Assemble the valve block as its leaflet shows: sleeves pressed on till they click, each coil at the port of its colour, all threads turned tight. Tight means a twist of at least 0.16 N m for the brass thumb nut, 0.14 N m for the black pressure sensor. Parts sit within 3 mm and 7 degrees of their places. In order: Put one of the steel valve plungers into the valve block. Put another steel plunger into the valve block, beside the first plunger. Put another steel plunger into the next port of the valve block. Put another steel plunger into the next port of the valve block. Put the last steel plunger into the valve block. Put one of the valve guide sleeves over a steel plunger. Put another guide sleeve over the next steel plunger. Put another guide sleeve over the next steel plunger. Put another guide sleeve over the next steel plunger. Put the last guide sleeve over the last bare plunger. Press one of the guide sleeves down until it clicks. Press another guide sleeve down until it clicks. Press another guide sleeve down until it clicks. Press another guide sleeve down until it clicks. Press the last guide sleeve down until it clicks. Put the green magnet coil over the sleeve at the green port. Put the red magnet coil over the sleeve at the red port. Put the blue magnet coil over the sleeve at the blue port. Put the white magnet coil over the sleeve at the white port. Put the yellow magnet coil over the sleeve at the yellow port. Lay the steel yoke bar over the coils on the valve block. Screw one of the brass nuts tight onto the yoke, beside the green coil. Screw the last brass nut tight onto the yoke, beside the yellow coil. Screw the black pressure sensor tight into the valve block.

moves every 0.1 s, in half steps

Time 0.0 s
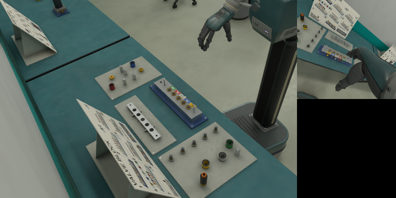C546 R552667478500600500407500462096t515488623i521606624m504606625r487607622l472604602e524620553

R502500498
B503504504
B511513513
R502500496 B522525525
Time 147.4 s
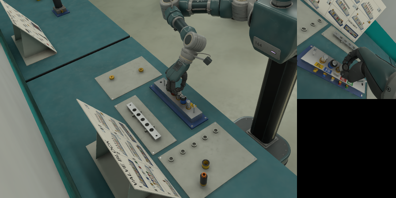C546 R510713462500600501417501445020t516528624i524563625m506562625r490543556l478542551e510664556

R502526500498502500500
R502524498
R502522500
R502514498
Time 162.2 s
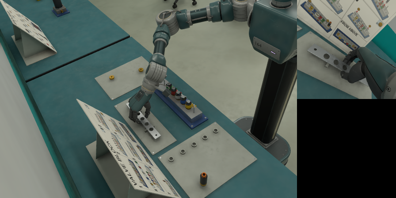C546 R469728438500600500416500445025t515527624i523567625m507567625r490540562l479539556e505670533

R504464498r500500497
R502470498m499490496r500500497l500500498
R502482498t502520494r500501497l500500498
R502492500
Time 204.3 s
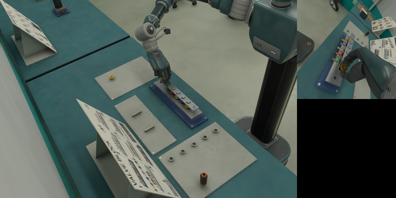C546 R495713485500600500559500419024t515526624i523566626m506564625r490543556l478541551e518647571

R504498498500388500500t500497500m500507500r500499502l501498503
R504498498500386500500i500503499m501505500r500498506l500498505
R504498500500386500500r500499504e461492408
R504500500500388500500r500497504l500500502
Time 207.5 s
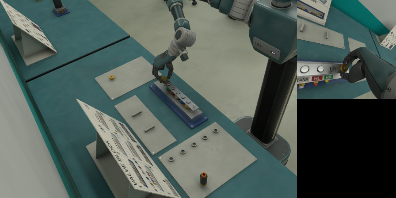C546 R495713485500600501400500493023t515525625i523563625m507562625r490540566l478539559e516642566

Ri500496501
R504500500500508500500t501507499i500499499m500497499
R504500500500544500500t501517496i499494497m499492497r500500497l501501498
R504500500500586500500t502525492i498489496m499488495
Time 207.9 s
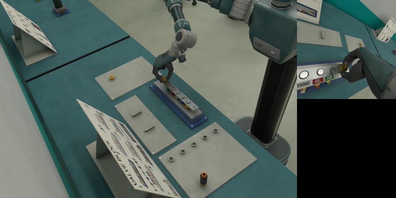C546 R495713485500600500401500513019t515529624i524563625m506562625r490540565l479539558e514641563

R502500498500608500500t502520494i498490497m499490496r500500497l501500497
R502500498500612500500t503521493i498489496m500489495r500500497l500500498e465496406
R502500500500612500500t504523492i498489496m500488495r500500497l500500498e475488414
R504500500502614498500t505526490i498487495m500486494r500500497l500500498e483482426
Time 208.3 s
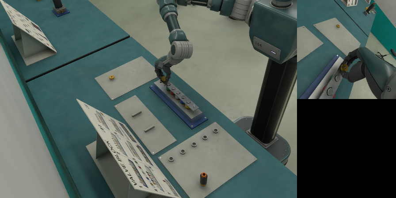C546 R495713485500600500441500581018t514529624i523562625m506561625r490540561l479540555e507639544

R504500498502614498500r500500497l501501498e491478436
R502498498502614500500l500501498
R502498498500614500500r500501497l500501498e494510474
R502498498498614500500
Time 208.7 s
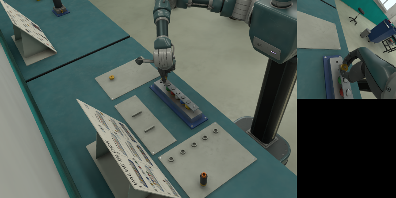C546 R496713485500600500519500598018t515529624i523562625m507562625r490541558l479541553e505638534

R502498498498612500500
R500498500500612498500r499501499l500501499e502514522
R500498500500612498500
R500498500500614500500
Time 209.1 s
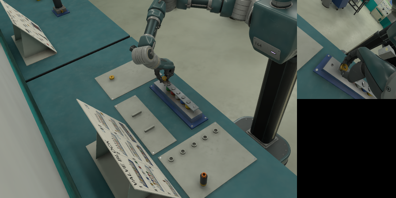C546 R496713485501600500584499555018t515529624i523562625m507561625r490542557l478542551e505641537

R500498500500614502500m498486493r500502499l500500499
R500498500498612502500
R500498500498612500500
R500498500498614500500
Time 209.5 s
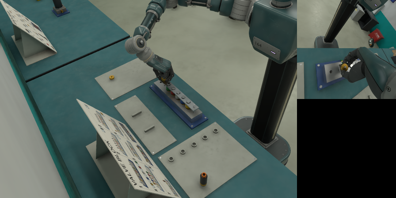C546 R495713485500600500597500476017t515530624i523563625m505561625r490543556l478542551e508644551

R500498500500614500500
R502498500500612502500
R500498498500612502500
R500498498498606502500
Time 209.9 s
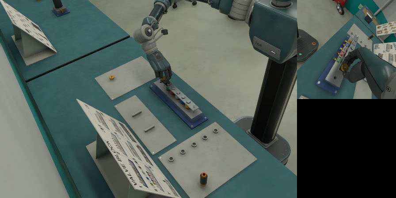C546 R495713485500600501551501414016t509531623i524562625m505561625r490543556l478542551e517647570

R500496498496570502500t511524491i498488496
R502496500498528502500
Rt514524491
hold
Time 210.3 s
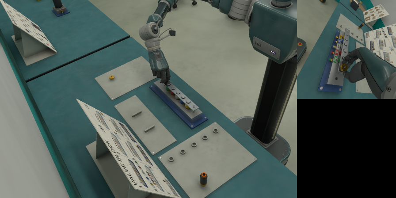C546 R495713484500600500532500405014t508532623i525562625m505558624r490543556l478542551e522648576

Rt515524491i496486495m501490495
hold
Rt507512497i498493498m500495498
Rt499500500i501500500m499500500
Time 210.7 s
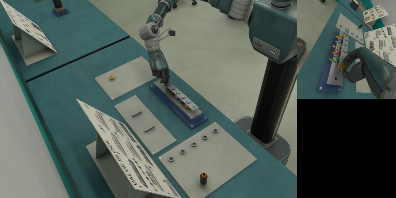C546 R495713484500600499532500405015t510531623i525563625m506558624r490543556l478542551e522648576

Rt499499500i501501500m499501500
R506496500t500499500i500501500m499502500
R504488500t500499500i500502500m499502500
R502476500t500498500i500502500m500502500
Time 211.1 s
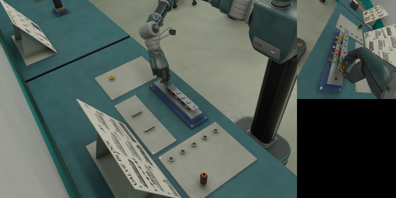C546 R495712485499600500531500405020t508529623i525565625m505562624r490543556l478542551e522648577

R486470508502484500500t503492500i500508500m500510500r500498504l500499503e494488492
R460476520502456500500t505490501i499510500m501513501r500499503e476482468
R440484525500430500500t505492501r500498507l501498506
R432490527500416500500r500499504l501499504
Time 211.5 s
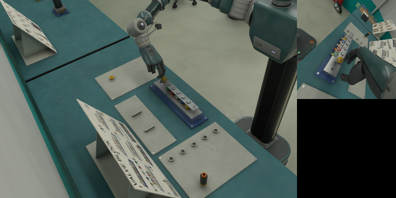C546 R486707489499600500562500422040t513519624i524575626m506574625r490541561l478540556e518645570

R430494529500410500500t502498500i499501500m501502500r500500504l500500503
R432496531500406500500r500500502l500500502
R432498531500406500500t501500500r500500502
R432500531502406500500
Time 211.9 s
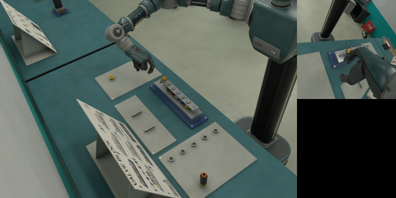C546 R470706495500600498597500477042t515518624i524575625m506575625r490541564l478539558e508645550

R430502531502406502500r500500501l501500501e469504382
R432502531502406502500r500499501e479498386
R432500531502408502500e489492390
R432500533502408502500l500500501e495494400
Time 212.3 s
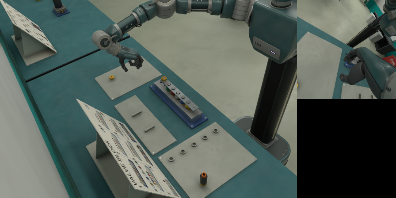C546 R455707502501600498591500542042t515518624i524575625m506575625r490540566l479539559e504644528

R430500533502406504500
R430502533502404504500
R430510535502406504500
R432516533502406504500
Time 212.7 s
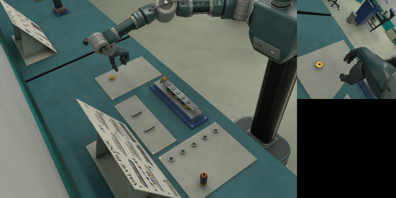C546 R440708509501600498545501589042t515518624i524575625m506575625r490540566l479539560e503644518

R436526531502406504500e496510528
R440536529502406504500e496520550
R450550526502408504500e499522564
R464560518500408504500e503522576
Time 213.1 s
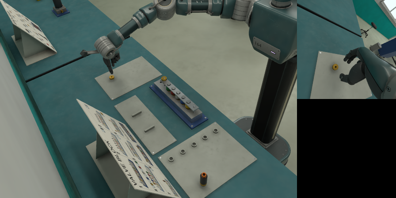C546 R428717514502600500481500598042t515518624i524575625m506575625r490540566l479539560e503646527

R478558510500420504500e505524570
R490548506500440504500
R498536500500462502500
R502520498
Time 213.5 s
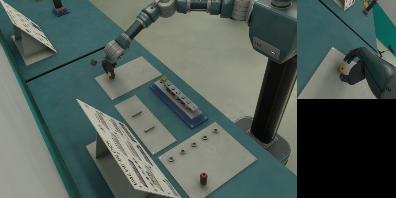C546 R426726515501600501446500584042t515518624i524575625m506575625r490540566l479539560e505649539

R502508498
hold
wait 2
R504498500
R504500500t500502500i500497500m500497500
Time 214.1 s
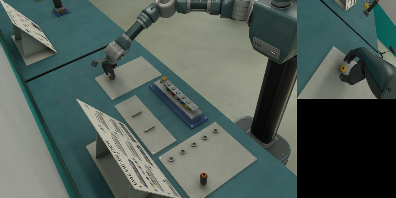C546 R426727515501600500445500584042t515519624i524575625m506575625r490540566l479539560e505650539

R506506502t500505500i500495500m500495500
R506514504i500495500m500495500
R506516504t500504500i500495500m500495500
R504514502t500503500i500495500m500495500
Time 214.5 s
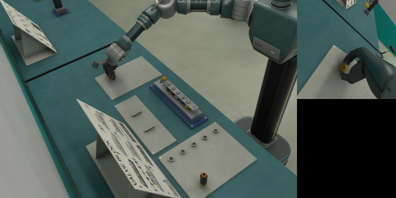C546 R426730516501600500445500584030t515524624i524569626m506569625r490540566l479539560e505651539

R504508500t500503500i500495500m500495500
Rt500504500i500494500m500495500
Rt500504500i500494500m500495500
Rt500504500i500494500m500495500
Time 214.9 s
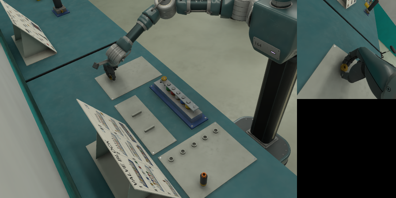C546 R426731516501600501446500584021t515527624i524563626m506562625r490540566l479539560e504651539

Rt500499500i500499499m500495500
Rt500502500i500497499m500499500
Rt501510498i499495499m500498499r500500499l500500499
Rt502515496i499493498m500496497r500500497l501500497
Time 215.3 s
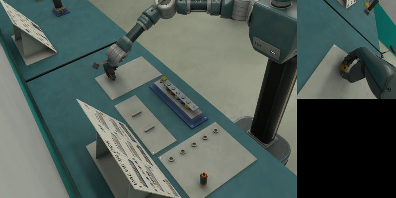C546 R426731516501600500446500584020t515527625i524562626m506561625r490540565l479539559e504651539

Ri499493498
Rt501514497i499491498m499494498r500500497l501500497
R502490500t501513497r500500497
R502480500l500500498
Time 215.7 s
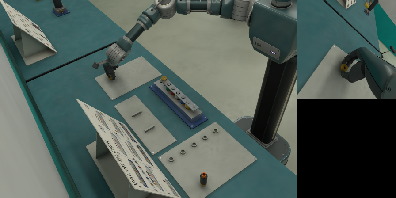C546 R426730516501600501446500584018t514528624i525562626m506560625r490540561l479539556e504651539

R502470500i498491497r500500497l500500498
R504464500
R504468500r500501497l500501498
R504476500
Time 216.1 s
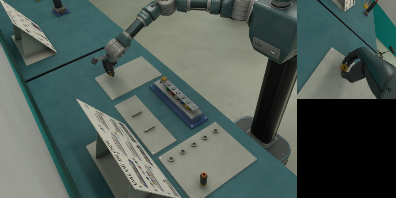C546 R426724516501600500446500584018t514528624i524562626m506560625r490540558l479540553e505648541

R504486500
Rt502515496r499501499l500501498
hold
Ri498491497r500501499
Rr500502499
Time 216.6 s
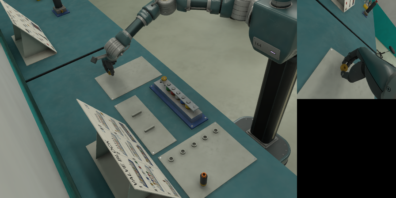C546 R426723516501600500446500584018t514528624i524562626m506560625r490542556l478541551e505648541

Rt502516496i498490497
R504496498500498500500
R514488490500490502500
R526480482500482502500
R546478466500470500500
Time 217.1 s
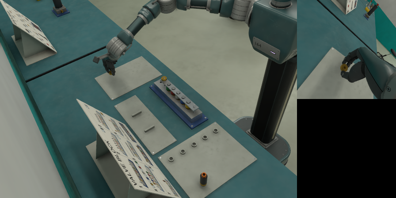C546 R429721514500600500440500580018t514528624i524562626m506560625r490543556l478541551e506646544

R564478453500458500500
R579480441500450500500
R585480435500448500500t502517495m500494497
R587484433500446500500t503518495i498488496m500493497
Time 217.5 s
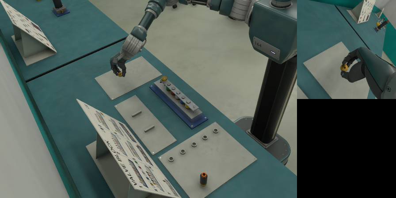C546 R443717503500600501417499556018t514528624i524562626m506560625r490543556l478541551e510642554

R587486433498444500500e514488528
R587486433498444498500
R587484433500444498500
R587486433500446500500
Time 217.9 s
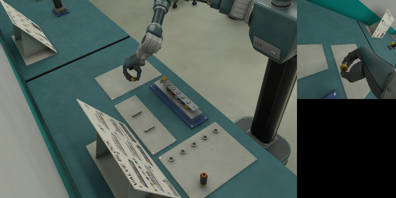C546 R461714489500600501402500518018t515528625i524562626m506560625r490543556l478541551e512640559

R585486433500446500500
R585486433500444500500
R587486433500444500500e500490498
R589486433498444498500e498490490
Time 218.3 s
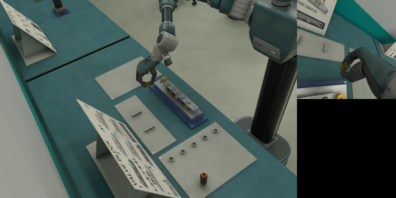C546 R479712475499600501402499479018t515528625i524562626m506560625r490543556l478541551e512639559

R587486433498446498500e496488486
R587486433500446500500
R587486433500444500500t501518494
R587486433500444498500
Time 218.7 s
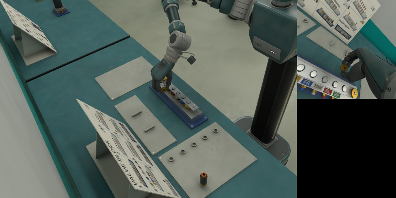C546 R497709460499600501418500442018t515528624i524562626m506560625r490543556l478541551e511636554

R587486435498446498500e490486466
R587486433498446500500e490480456
R585486435500446500500e490480450
R579488441500450500500e490484452
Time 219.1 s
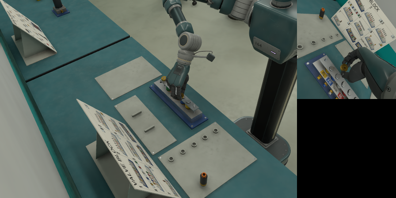C546 R514707447499600501447500415018t514528624i524562626m506560625r490543556l478541551e508632544

R566490449498458498500e492488458
R548498464498470498500e496490466
R530504478500482500500e496498478
R514506490500492500500
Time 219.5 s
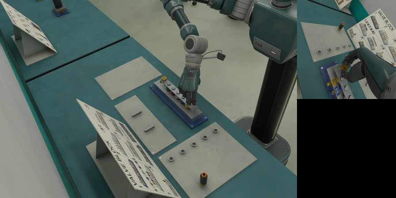C546 R524706439499600500468500405018t514528624i524562626m506560625r490543556l478541551e507630536

R506506496
hold
R502502500
hold
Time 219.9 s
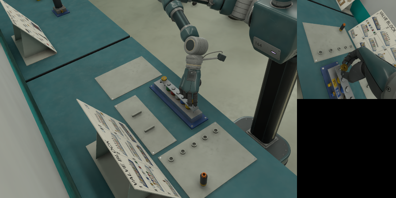C546 R525707438500600500469500405018t514528624i524562626m506560625r490543556l478541551e507631536

hold
R502504500
R502510500
R502512500
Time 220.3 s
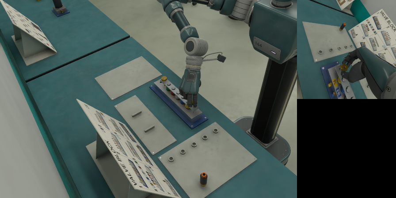C546 R525708438500600500469500405018t514528624i524562626m506560625r490543556l478541551e507631535

R504510500
R504510500
R502512500
R502512498
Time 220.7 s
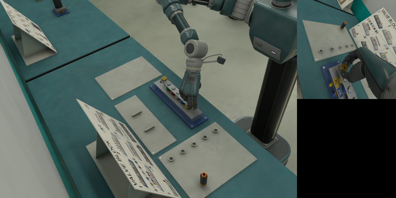C546 R525711439500600500469500405018t514528624i524562626m506560625r490543556l478541551e506633535

R502510498
R502508500
R502506500
hold
hold
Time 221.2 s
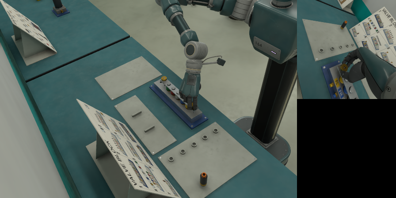C546 R525712438500600500469500405018t514528624i524561626m506560625r490543556l478541551e506634535

R504504500502542500500
R504502500502584500500
R504502500500608500500
R504502500500614500500t505518495i497488496
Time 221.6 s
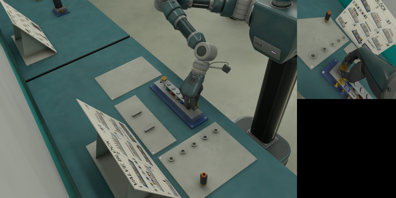C546 R525712439501600500429501430017t513528624i524561626m506560625r490543556l478541551e504637525

R506502500500616500500
R506502500502616502500
R506502500504616500500e521500390
R508504500504616500500e535460394
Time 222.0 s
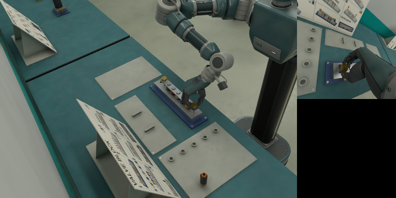C546 R525712439501600500400501505018t513528624i523561626m506560625r490543556l478541551e506639503

R508502500502616500500e545442404
R506502498502616500500e535470428
R506502498502618500500
R506502498502614500500
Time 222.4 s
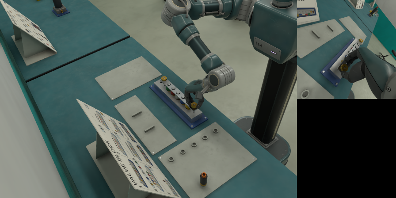C546 R525712439500600500436500577018t513528624i523562626m506560625r490543556l478541551e513633488

R504502498500580500500
hold
R504502498500508498500
hold
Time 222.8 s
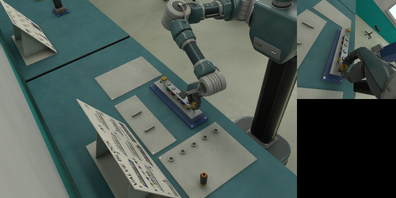C546 R525712439500600500467500594018t514528624i523562626m506560625r490543556l478541551e513636486

hold
R502502496500546500500
R502502496500592500500
R500502496500614500500
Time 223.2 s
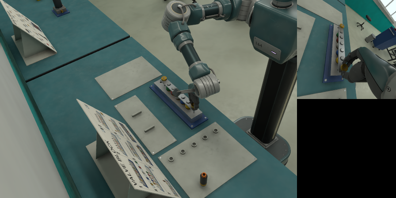C546 R525712439500600500498500600018t514528624i523562626m506560625r490543556l478541551e512639487

R500500496500616500500e484520530
R500500498500618500500
R500500498500618500500
R500500498498618500500
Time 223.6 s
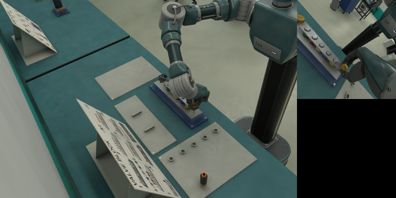C546 R526712439500600500572500569018t514528624i523562626m506560625r490543556l478541551e508642495

R498500498498616500500e477500584
R498500498500616500500
R498500500500618500500
R500500500500618500500
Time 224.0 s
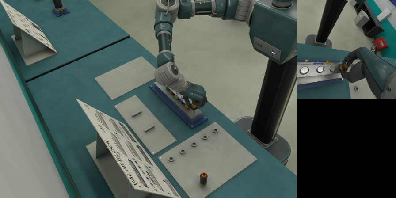C546 R525713438500600500600500494018t514529624i523562626m506560625r490543556l478541551e504641513

R500500500500618500500
R500500500498618500500e509456586
R500500502498610500500
R502498502498570500500
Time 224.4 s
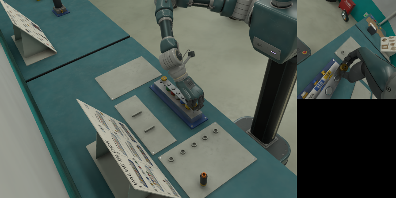C546 R525713438500600500563500423018t514529624i523562626m506560625r490543556l478541551e506633530

R502500500498528500500
R502500500
Rt504515496m500495498
Rt503512497i499490497m500496498
